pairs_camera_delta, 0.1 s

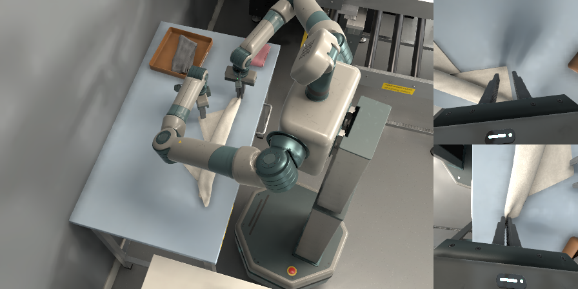R 106 -223 2074, 4 47 88, -96 -24 17, 6. L -65 -143 2025, 4 47 88, -26 -84 47, 37. Base. Camera 2609, -4 -47 -88

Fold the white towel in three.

R: position x=+0 y=+0 z=+0 rotation rx=+0.1 ry=+0.1 rz=+0.0 grip=+1 | L: position x=+3 y=+13 z=+22 rotation rx=-0.1 ry=-0.4 rz=-0.9 | base forward=+0 left=+0 turn_left=+0.0
